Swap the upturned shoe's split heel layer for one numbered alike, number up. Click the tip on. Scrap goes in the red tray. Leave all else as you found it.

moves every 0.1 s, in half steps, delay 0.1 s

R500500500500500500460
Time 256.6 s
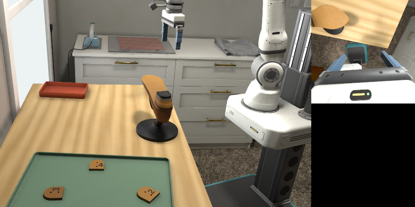C526 R521600591501600500460501592110e611519590

R500500493500498500460
R499502481500494500460
R496506461500488500460
R494512435500480500468
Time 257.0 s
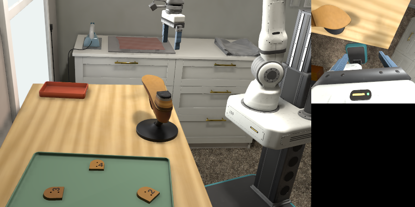C526 R520600588501600500458501591090e611519589

R493516413500470500500
R490518398500464500500
R489520391500460500500
R490522388498458501500
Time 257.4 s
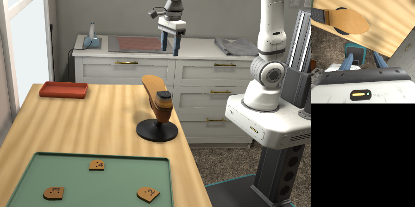C526 R519603570501600500439500579063e607520587

R491522390498454501500
R489522391498450501500
R489524391500444500500
R490524393500440500500
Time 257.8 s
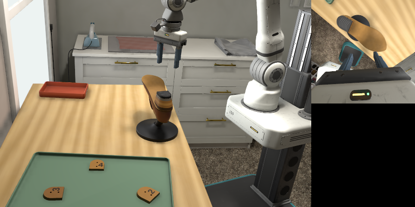C526 R517608547500600500416500554063e600522581

R492524402500436500500
R493522416498434501500
R493522433497434500500
R495520449497434500500
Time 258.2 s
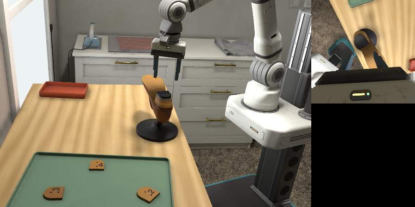C526 R515614526500600500400500505063e591526571

R497518465500440500500
R499514478500446500500
R498510491500464500500
R499508498498484501500
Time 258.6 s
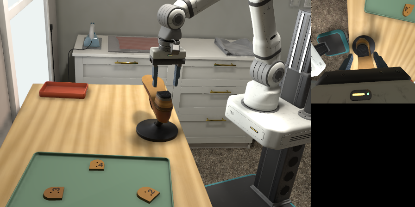C526 R514617521500600500405501470063e589527568

R500506500
R501502502500500500500
hold
R500500500
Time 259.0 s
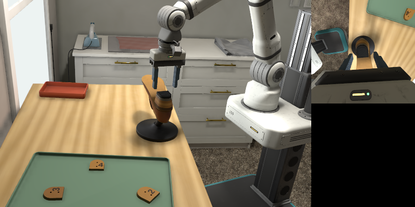C526 R514618521500600500406500466063e589527568

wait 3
R501506502
R503514500
R503524500
R504528499
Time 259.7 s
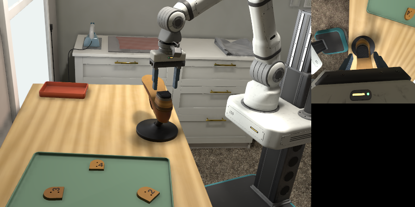C526 R515619521500600500406500467063e588527568

R503528500
R500522500
R500512500
hold
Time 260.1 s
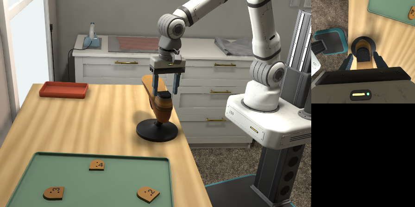C526 R515624521500600500406500467063e587528567

hold
R500500500500500500460
R500500500500500500460
R500500500500500500460
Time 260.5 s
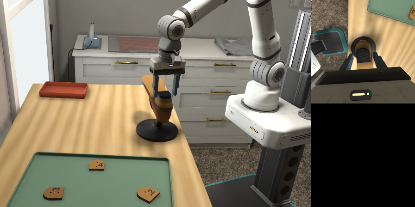C526 R515625521500600500406500467056e587528567

R500498500500500500460
R500498500500500500460
R500498500500500500490
R500498500500500500490
R500498500500500500490
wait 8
R500494500
R500488500
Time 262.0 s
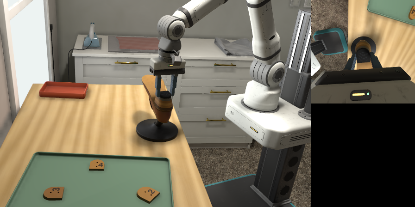C526 R515625521500600500406500467042e587528567

R500472500
R500460500
R500476500
hold
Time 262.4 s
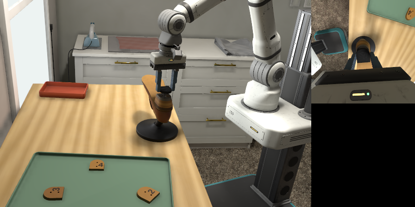C526 R515620521500600500406500467042e588528567

hold
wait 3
R501502502
hold
hold
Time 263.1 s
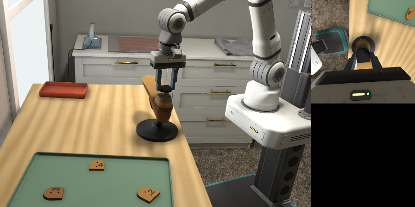C526 R515620521500600500406500467042e589527568

hold
R500498500
R499496498
R491486494
R479476488
R455474476
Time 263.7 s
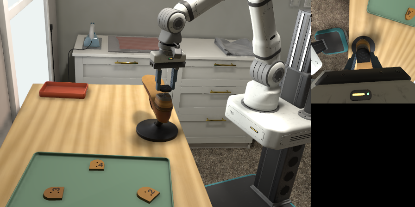C526 R514619521500600500406500467042e588528567

R433482463
R417500452
R414520451
R428552459
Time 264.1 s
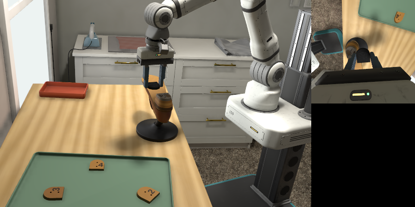C526 R502615514501600500406501466042e578534562

R445578469
R462596478
R474602485
R483608490
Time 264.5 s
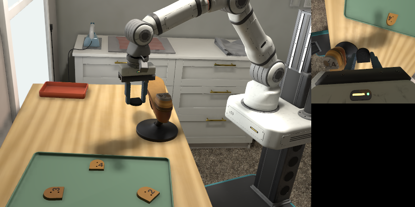C526 R490630507501600500406501467042e566545554

R490608493
R492604496
R495596496
R497578500
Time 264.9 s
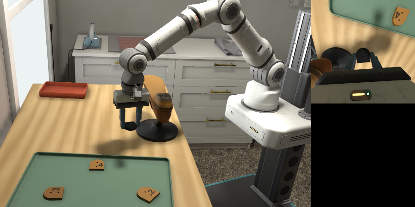C526 R487652505501600500406501467042e559554550

R500558500
R500540500
R500528500
R500514500
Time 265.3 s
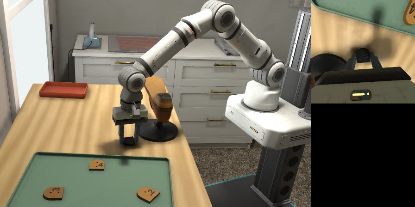C526 R486665505500600500406500467042e555559547

hold
hold
R500502500500500500512
hold
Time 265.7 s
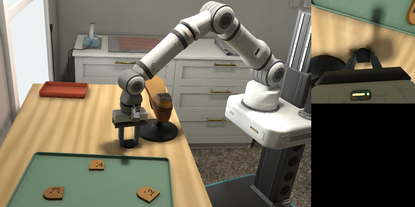C526 R486667505500600500406500467042e554560547

hold
R503500500
hold
hold
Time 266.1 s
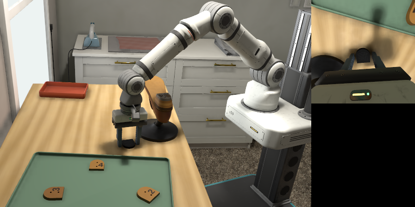C526 R486667505500600500406500467054e554560547

hold
R500488500
R500472500500500500504
R501442502
R502418503
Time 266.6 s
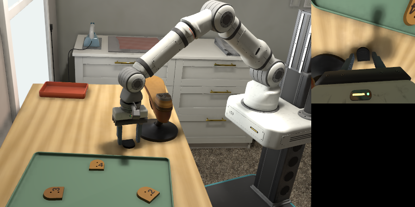C526 R486663505500600500406500467058e555559547

R504396502
R508386504
R512382506
R518384511
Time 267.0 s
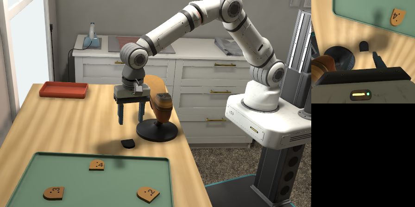C526 R488642506500600500406500467058e561551551

R526388515
R538396524
R560420538
R580450548
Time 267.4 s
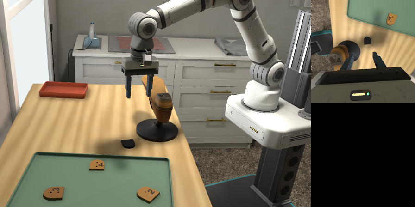C526 R494620509500600500406500467058e570541556

R589484554
R586510553
R564528540
R539532523
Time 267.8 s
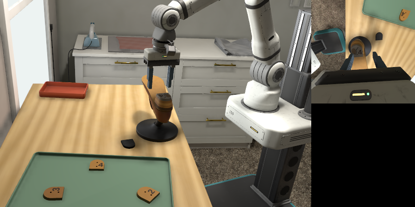C526 R511618520500600500406500467058e585529566

R517526510
R505514504
R500504500
hold
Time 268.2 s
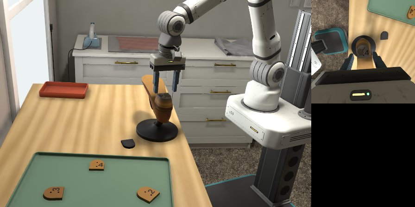C526 R515622522500600500406500467058e588528568

hold
R500500500
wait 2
R500510500
R500518500
R500524500
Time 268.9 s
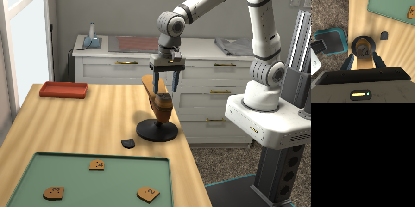C526 R515623522500600500406500467058e588528567

R500520500
R500512500
hold
hold
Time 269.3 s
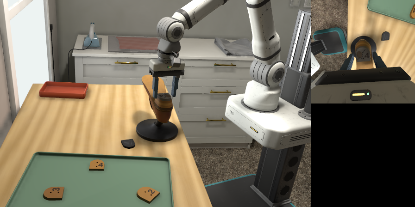C526 R515627522500600500406500467058e586529566

R501500502500500500479
hold
hold
hold
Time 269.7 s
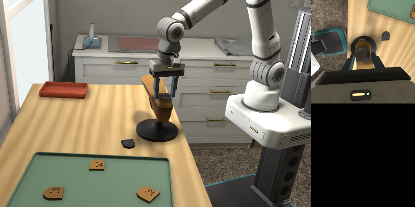C526 R515627522500600500406500467046e586529567

hold
hold
R500500500500500500492
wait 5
R500488500
R498474501
R488454504
